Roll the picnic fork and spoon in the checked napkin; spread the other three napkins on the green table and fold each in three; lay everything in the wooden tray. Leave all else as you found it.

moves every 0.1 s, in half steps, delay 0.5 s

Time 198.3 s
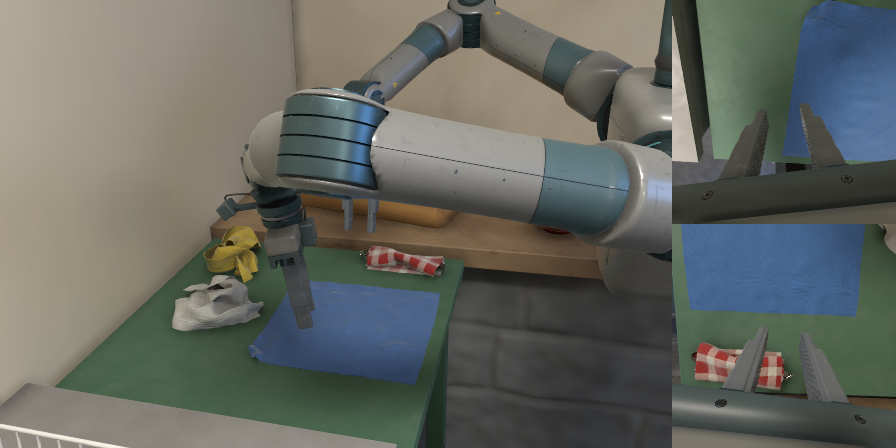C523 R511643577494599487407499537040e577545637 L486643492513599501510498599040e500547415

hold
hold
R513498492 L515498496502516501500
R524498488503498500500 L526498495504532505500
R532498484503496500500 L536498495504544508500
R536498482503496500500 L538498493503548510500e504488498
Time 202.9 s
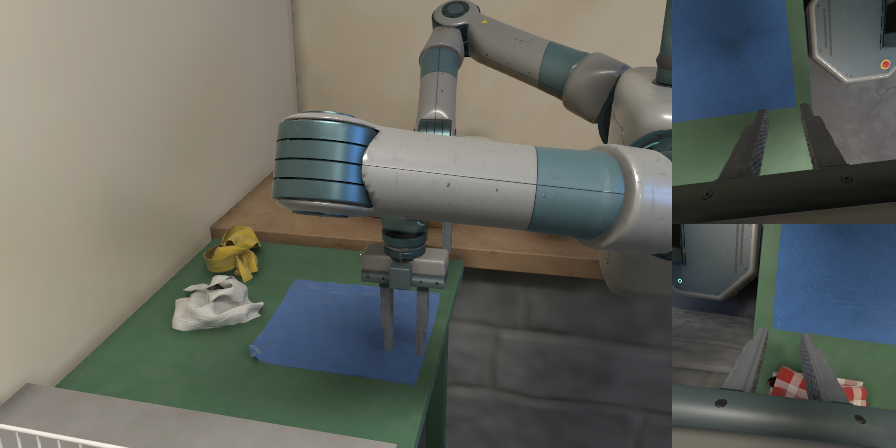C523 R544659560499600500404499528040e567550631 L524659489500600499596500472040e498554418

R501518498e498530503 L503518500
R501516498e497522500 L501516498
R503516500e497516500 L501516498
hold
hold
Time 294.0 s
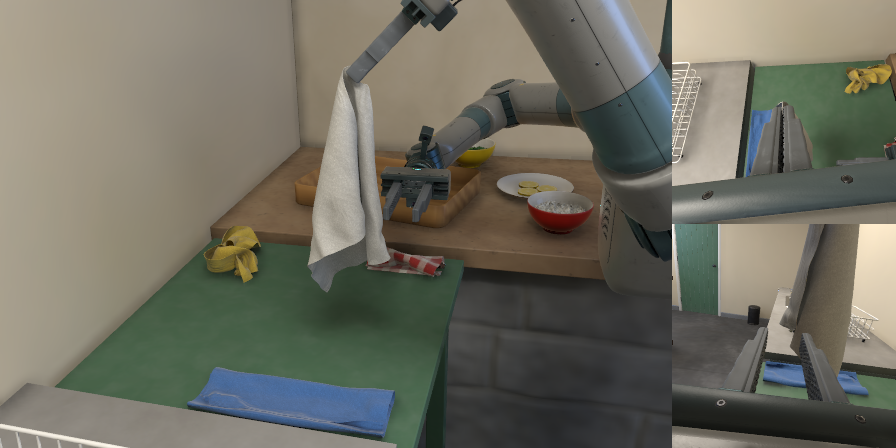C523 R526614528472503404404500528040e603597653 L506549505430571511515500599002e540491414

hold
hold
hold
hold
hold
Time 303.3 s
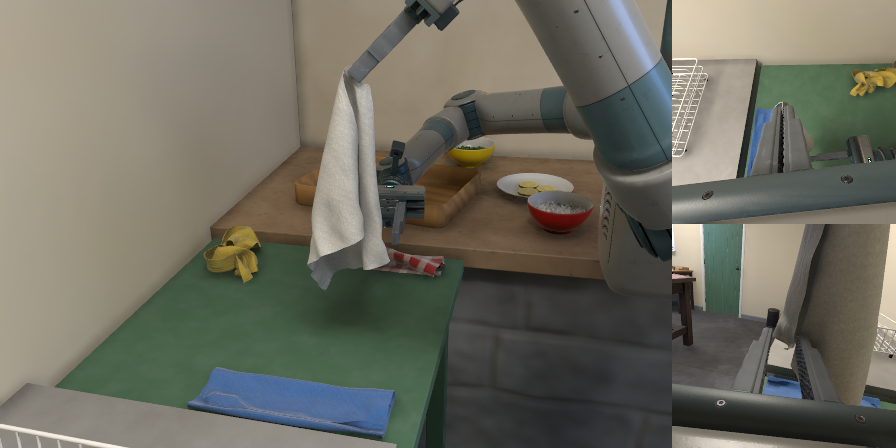C523 R516615506486503401401500514030e577600640 L507549505429570508511501599002e541490416

R506498482500486500500
R504498485502486501500
R504498488
hold
hold
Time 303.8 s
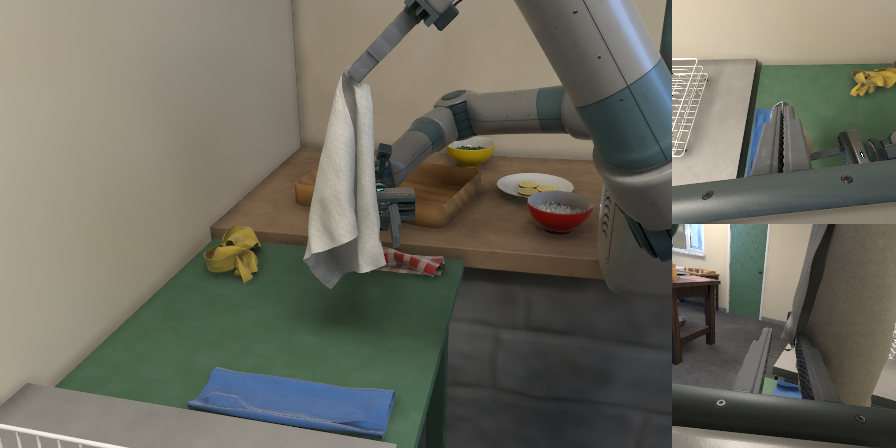C523 R517615502500503400400500500030e570598635 L507549505429570508511501599002e541490416

hold
hold
hold
hold
hold
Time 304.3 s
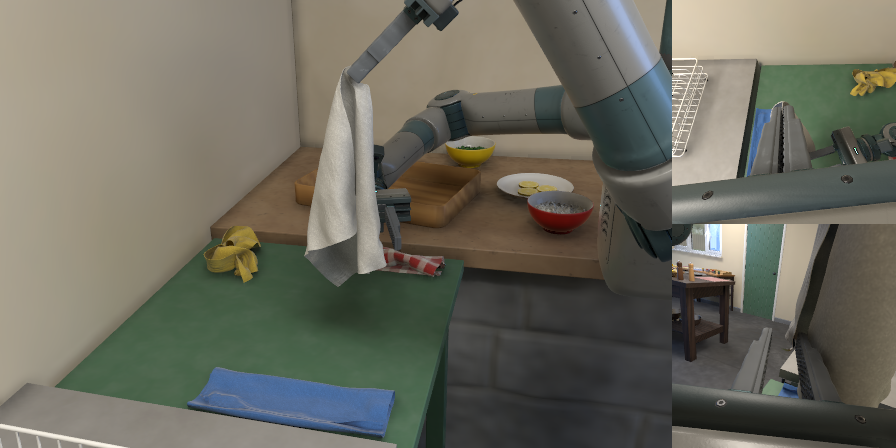C523 R517615500506504400400500494030e566598632 L506549505430571508511501599002e541490416

hold
hold
hold
hold
R502492497
R502486497
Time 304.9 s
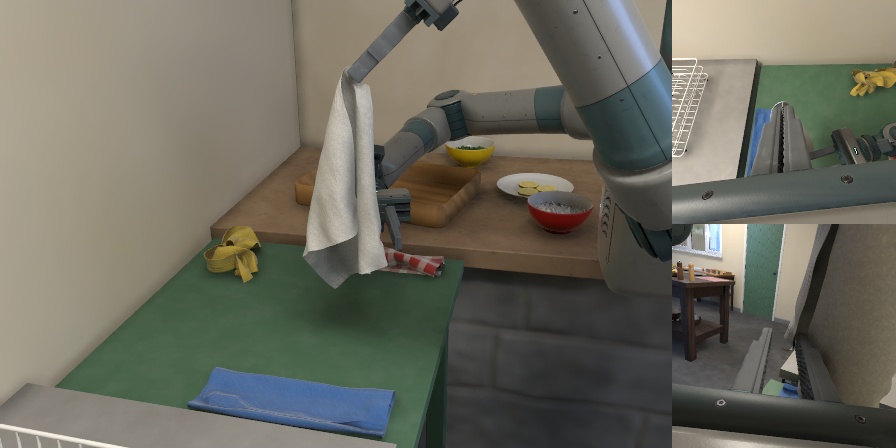C523 R517615501506504400400500494030e566598632 L506549505430571508511501599002e541490416

R502480497
R502478497
R502478497
R502480497
R501492496
R502504494
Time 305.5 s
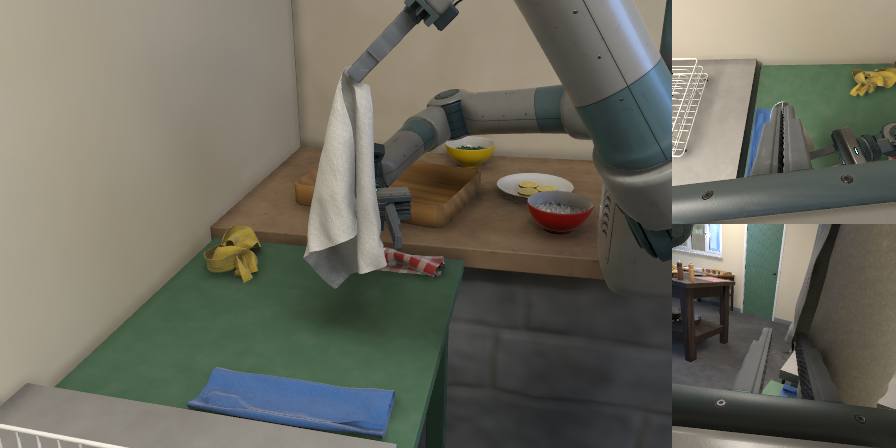C523 R517614500506504400400500494030e566597632 L506549505430571508511501599002e541490416

R502514494e495508494
R504518495e496508495
R504520495
R504520495
R504514495
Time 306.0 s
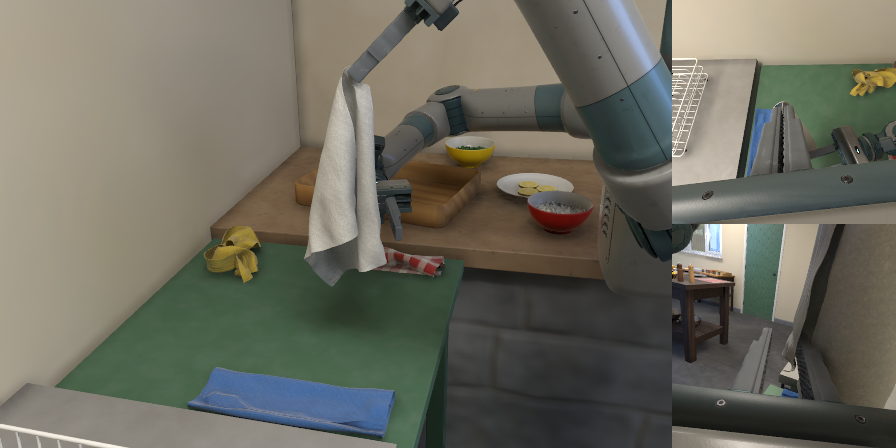C523 R517611500506504400400500494030e566595632 L506549505430571508511501599002e541490416

hold
hold
hold
hold
hold
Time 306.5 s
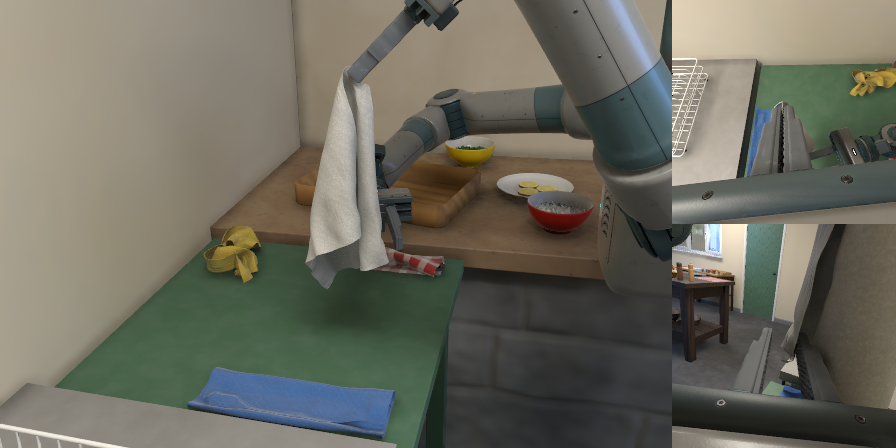C523 R518615499506504400400500494030e565597632 L506549505430571508511501599002e541490416

R496498499500500500470
R490498497
hold
hold
hold
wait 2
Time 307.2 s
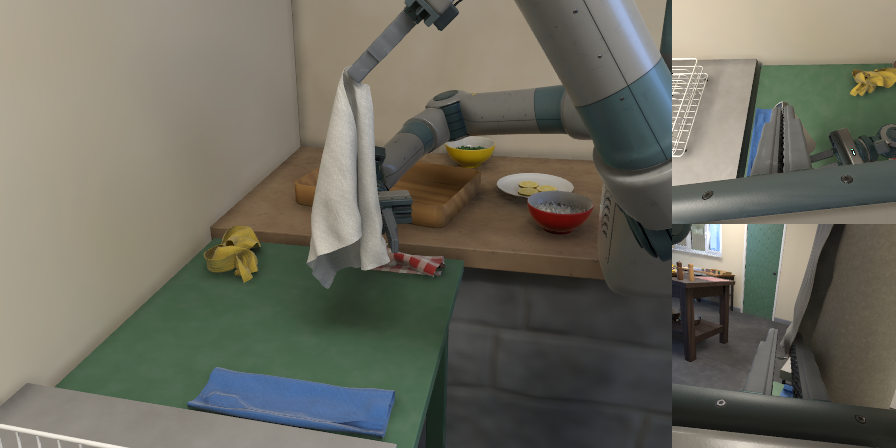C523 R517616499506504400400500494004e565598632 L506549505430571508511501599002e541490416

hold
hold
hold
hold
R507496518508504499500 L505506494502492491500
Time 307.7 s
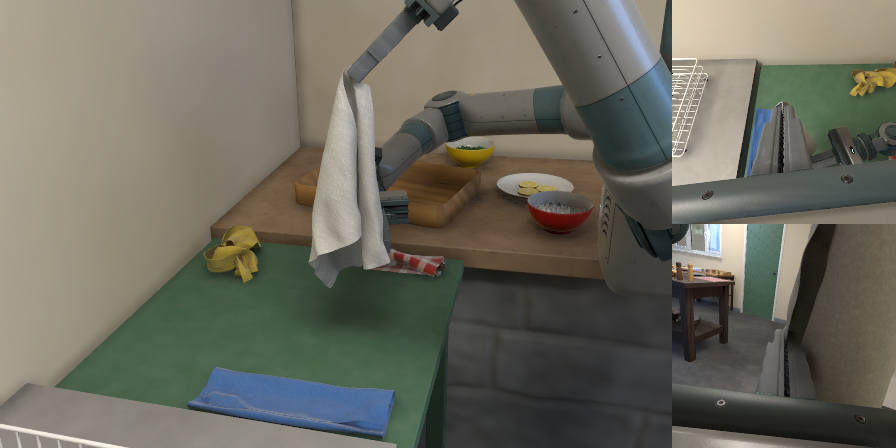C523 R516616499506504400400500494002e565598631 L506549505430571508511501599002e541490416

R513494535516508499500 L506514489502482481500
R519492552523510500500 L508520486502476474500
R523492555526510499500 L509522484503474472500
R523492555528510499500 L509522484503474472500
R522492554528512499500e542400534 L509522482502474474500e486508509
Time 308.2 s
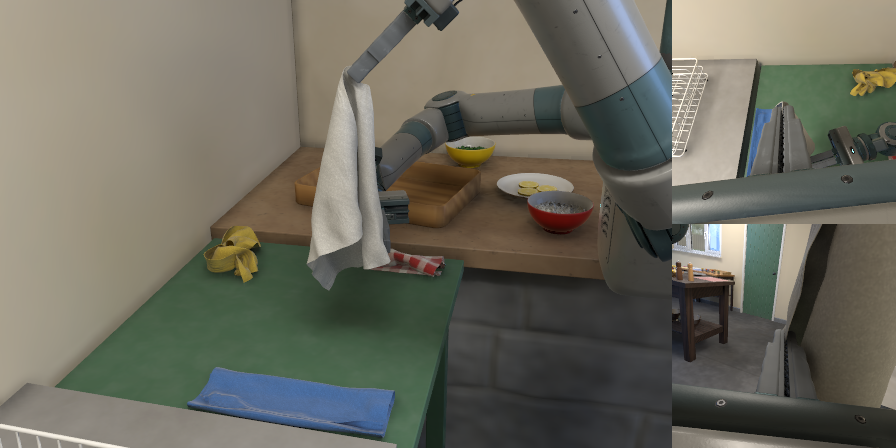C523 R516616499506504400400500494002e565597631 L506549504430571507511500599002e541490416

R522492554528512499500e543398530 L510520483500474473500e482510514
R521492556527512500500e543402523 L510520483500474473500
R521492556527512500500e546404519 L511520486502474471500
R522490554526510499500e545404514 L509522484503474472500
R519486552527510498500e542402507 L509522484508472473500
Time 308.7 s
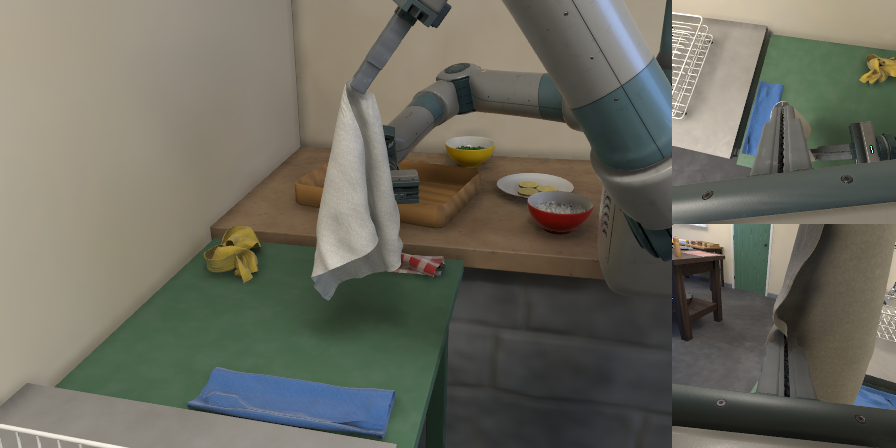C523 R520614511498522402400501503002e574580641 L508554502445583498492498600002e538492419

R519482547526510495500 L509522484511472476500
R519478544526510495500 L511522486514472475500
R519476544524510495500 L511522486515472474500
R519476544524508495500 L511524486515470474500
R517476543524510495500 L511524486515470474500
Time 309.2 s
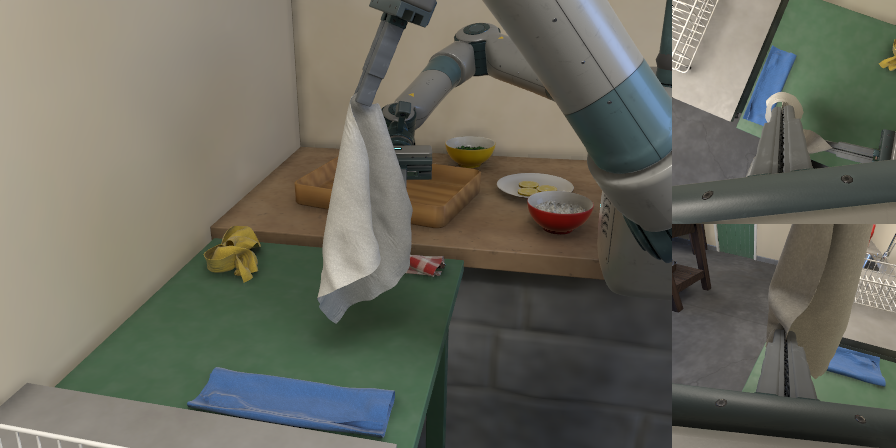C523 R524613523490540409401500511002e584559645 L509558499464593490473500596002e534495420

R517476543525510494500 L510522487515470474500
R519474544525510494500e542428487 L510522487516472475500
R519474544525510494500e543442490 L510522487516472475500
R519474544524508495500e542454494 L511522488516470475500
R517474543525508496500e539460492 L512522491515470474500
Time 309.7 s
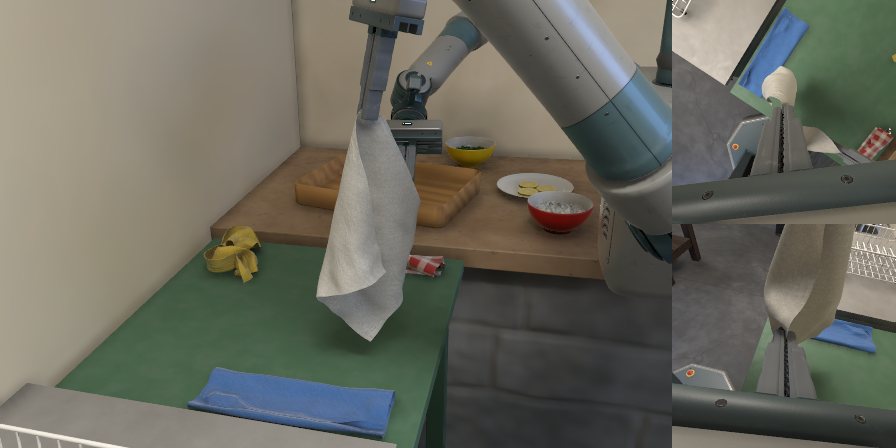C523 R527609532485554417402501518002e592544645 L511563496482598494455497589002e531498416

R517472540524508495500e536464492 L512520491515470474500
R515470536525508494500e527470490 L512522494518472476500
R514468531525504494500e519474492 L512522497522472481500
R512464527525502494500e509480492 L514524498524474485500
R512464524523500492500e503482490 L513524500524472485500
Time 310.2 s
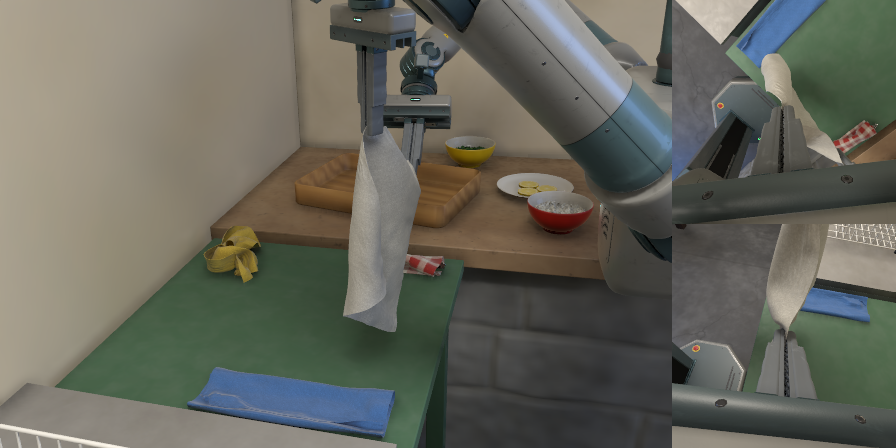C523 R531603542482569430403501525002e603528642 L513568494502600505435498576002e526506407

R512462521523500492500e497484490 L514524501524474485500
R512462521523500492500e496484489 L513524502524472485500
R510462523523500492500e494478485 L513524502524474488500
R513462522523500492500e493478482 L512524501524472488500
R513460522523500492500e492480484 L512524501522472487500
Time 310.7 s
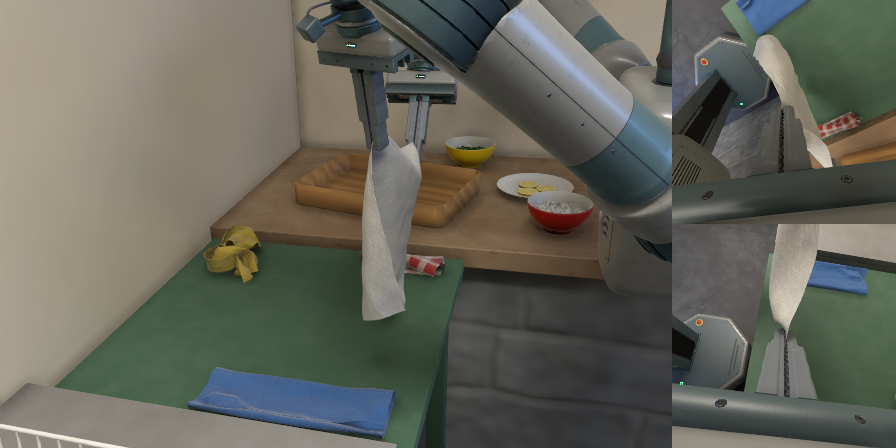C523 R534597549483581444404500529002e608522641 L515574494514597521421498561002e525513397

R513460522522500494500 L512522501524472485500
R512460524522500494500 L510522503524474485500
R510464523522500494500 L510520503522474487500
R509474514516500495500 L509514502517482490500
hold
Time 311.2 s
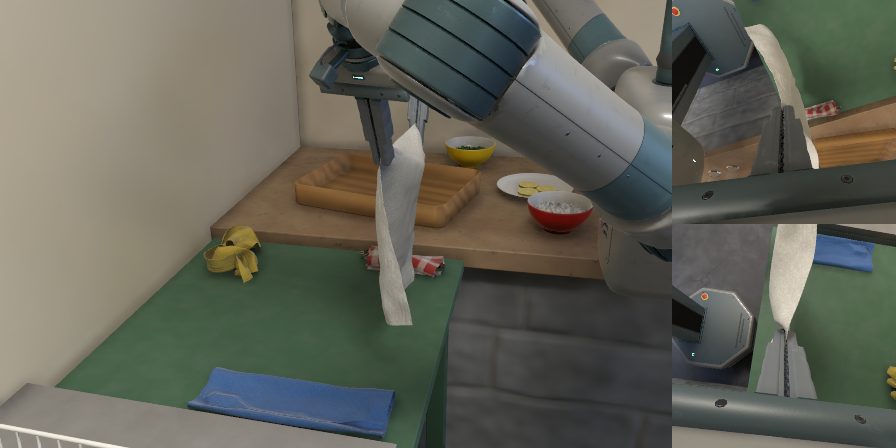C523 R535590554487589456404500529002e608519639 L517579495517591538411497545002e525520387

R503494502
hold
hold
hold
hold
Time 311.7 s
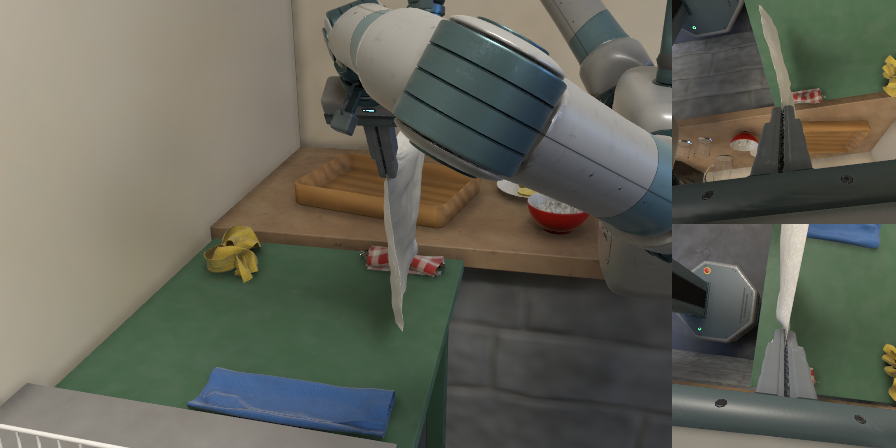C523 R537582558491595470404500529002e608512634 L519583495516582555404500529002e528529375

hold
hold
hold
hold
hold
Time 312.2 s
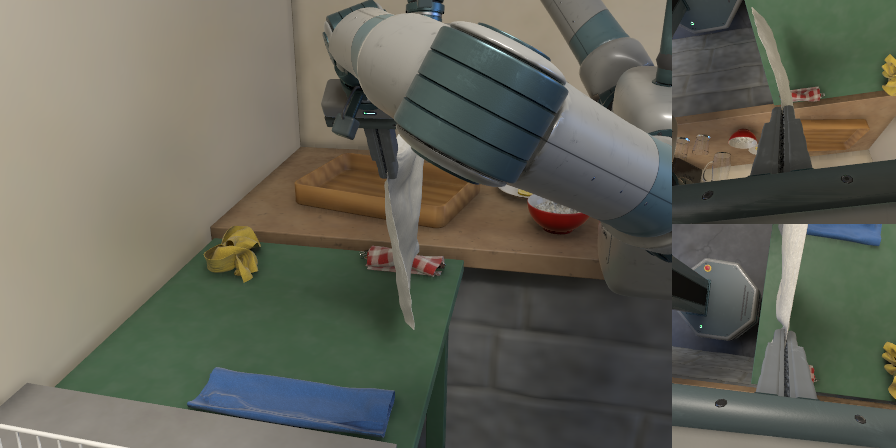C523 R537582558492595470404500529002e608512633 L519583495517582555404500528002e528529375

hold
hold
hold
R530506493498500496500 L527508490495500496500
R556516485497500490500 L553516483490500493500
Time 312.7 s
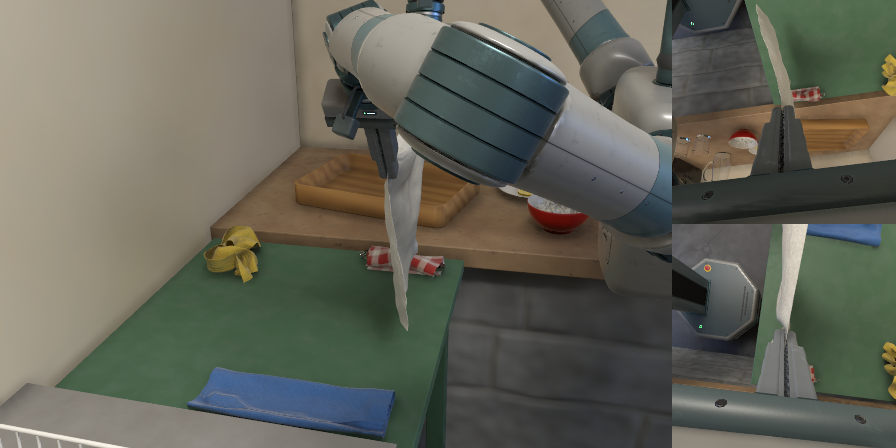C523 R537582558491595470404500529002e608512633 L519583495517582555404500529002e528529375

R578522479497500488500e517504510 L576522475486500489500
R584524478496500485500e516504509 L583524473484500488500
R578526479495500484500e513506510 L579528475484502488500
R569534482495500484500 L570536477487502488500
R552546487495500486500 L553548483490502487500
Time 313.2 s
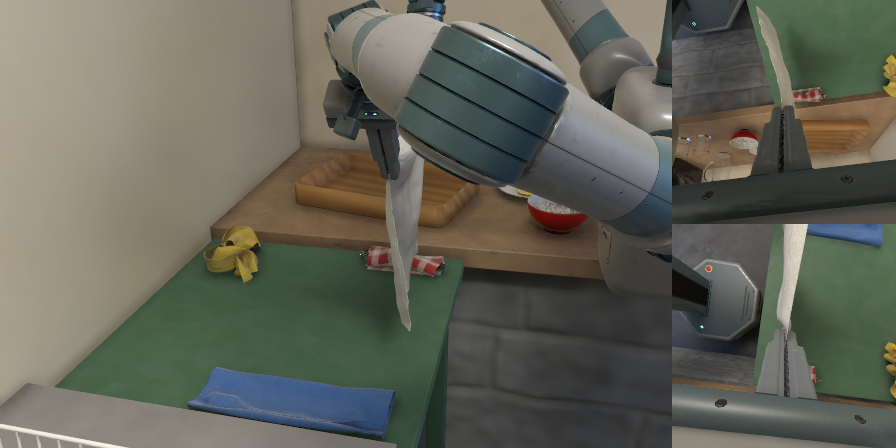C523 R540583557493595469404502529002e609513634 L522584494518582554404502528002e528529375

R540560490497500488500 L537560488493500490500e488512503
R525572494497500490500 L522570491494500491500e481518506
R515578496497500490500 L515578494496500492500e476524509
R510582497498500493500e457548517 L511582496498500493500e472530511
R508584499498500493500e454556521 L508584496498500493500e470534513
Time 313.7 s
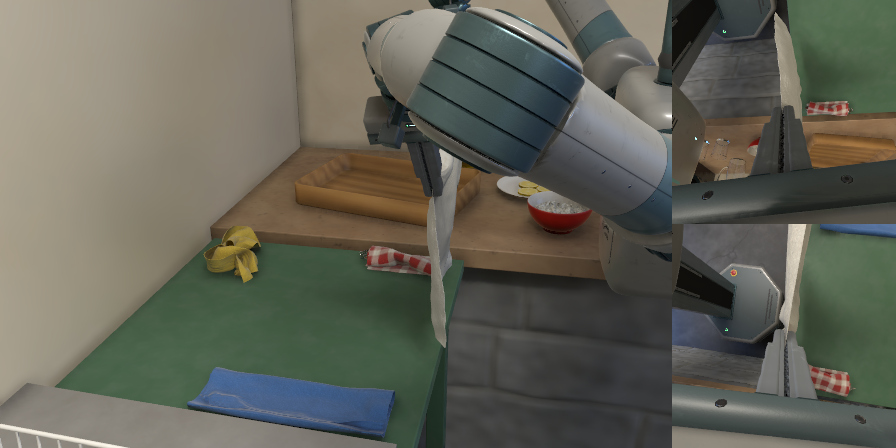C523 R555589554502594467405512528002e612514636 L536590490524585546405512528002e530527375

R508584499498500493500 L507584498498500493500e469534514
R508584499498500493500e455560516 L507584498498500493500e468536516
R506582499498500493500e454566518 L504582498498500493500e468538519
R500578500498500493500 L498578499498498493500e467538520
R486572505499502492500 L488572503496498492500e466534522
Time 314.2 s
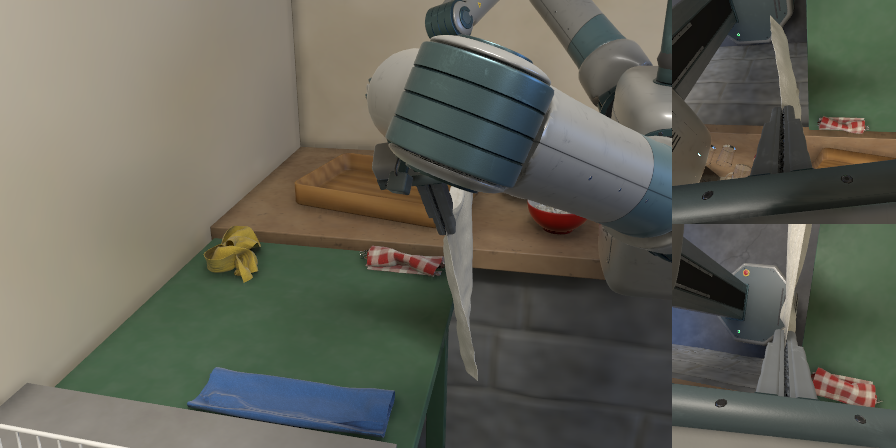C523 R559605553509593465406520528002e607519639 L540606488530585543406519528002e526531376

R476566509499504492500 L475568506496496492500
R464562511499506492500e454548501 L466562509496494492500
R458558513500506493500e458562506 L459558511495494494500
R456556515500506493500 L455556513496494495500
R455554513500506493500 L454554515496494495500
